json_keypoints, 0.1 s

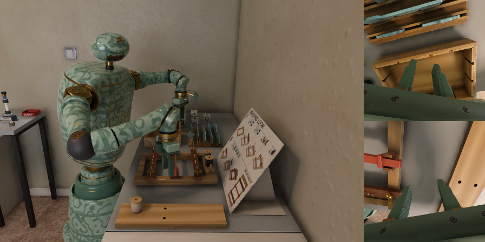R 510 -296 113, 1 1 -100, 66 -75 0, 48. L 396 262 128, 0 0 -100, -19 -98 0, 30. Base. Camera 797 -1134 602, -26 91 -32, 96 27 1
{"right": {"points": [509.5, -296.5, 232.7, 488.0, -270.4, 112.7, 532.5, -321.4, 112.7]}, "left": {"points": [396.6, 261.6, 247.8, 391.6, 236.9, 127.8, 400.9, 286.3, 127.8]}, "base": [0.0, 0.0, 0.000]}

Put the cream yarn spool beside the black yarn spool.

{"right": {"points": [481.5, -357.3, 232.2, 461.2, -329.5, 112.4, 500.8, -384.5, 112.1]}, "left": {"points": [396.6, 261.6, 247.4, 391.5, 237.1, 127.4, 400.9, 286.4, 127.4]}, "base": [-0.1, -0.1, 0.000]}
